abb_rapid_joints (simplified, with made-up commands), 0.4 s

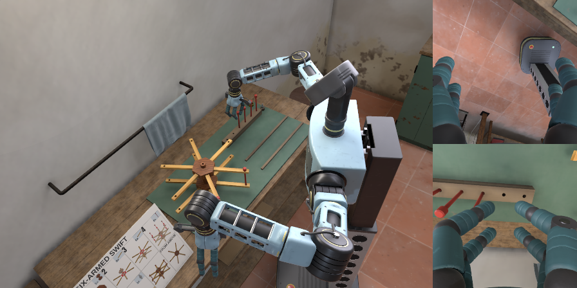R joints 81 78 -91 93 86 -77 -50, 466 -451 207, 6 -2 -100, 41 91 1, 22, tips 18 -19 131, 19 19 131, -19 19 131, -19 -19 131. L joints 2 120 14 98 -57 99 -76, 390 418 482, 0 0 -100, 0 -100 0, 112, tips 19 66 131, 19 -66 131, -19 -66 131, -19 66 131. Torso joints 788. Base. Camera 199 839 1404, 20 -65 -73, -98 -17 -11
T_ROB_R: MoveAbsJ [81.2,77.7,-91.4,92.6,85.6,-77.1,-50.0], v10, fine, tool0;
T_ROB_R: g_MoveTo 21.8;
T_ROB_R: Set_thumb [18.5,-19.0,131.0];
T_ROB_R: Set_index [18.6,19.1,131.2];
T_ROB_R: Set_middle [-18.6,19.5,131.0];
T_ROB_R: Set_ring [-18.6,-19.2,130.8];
T_ROB_L: MoveAbsJ [1.8,120.4,13.6,98.4,-57.3,98.9,-75.6], v10, fine, tool0;
T_ROB_L: g_MoveTo 111.7;
T_ROB_L: Set_thumb [18.6,66.1,131.1];
T_ROB_L: Set_index [18.6,-66.1,131.0];
T_ROB_L: Set_middle [-18.6,-66.1,131.0];
T_ROB_L: Set_ring [-18.6,66.1,131.0];
Set_torso [787.6];
Set_base [0.0,0.0,0.0];

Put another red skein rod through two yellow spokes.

T_ROB_R: MoveAbsJ [78.4,74.8,-90.4,75.4,87.9,-74.3,-59.6], v200, fine, tool0;
T_ROB_R: g_MoveTo 22.1;
T_ROB_R: Set_thumb [18.5,-18.3,131.0];
T_ROB_R: Set_index [18.6,19.0,131.2];
T_ROB_R: Set_middle [-18.6,18.8,130.8];
T_ROB_R: Set_ring [-18.6,-18.9,131.2];
T_ROB_L: MoveAbsJ [1.8,120.4,13.5,98.4,-57.3,98.9,-75.6], v10, fine, tool0;
